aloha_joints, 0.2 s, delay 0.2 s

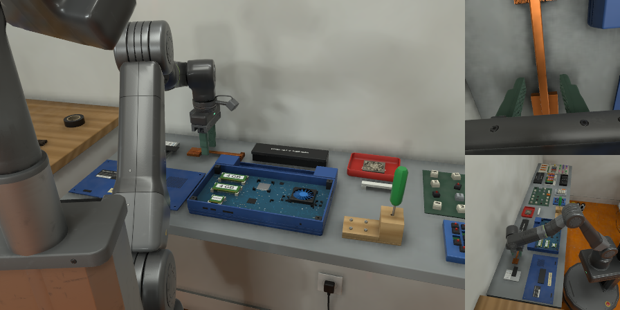R joints 2 48 60 0 73 107, 673 -86 848, -1 0 -100, -94 33 1, 45. Torso joints 326. Base. Camera -486 -192 1438, 88 3 -47, 0 -100 -5
[0.034, 0.841, 1.039, 0.002, 1.267, 1.871, 0.41, 0.326, 0.000, 0.000, 0.000]

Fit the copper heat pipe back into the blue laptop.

[0.032, 0.845, 1.057, -0.003, 1.238, 1.875, 0.35, 0.326, 0.000, 0.000, 0.000]
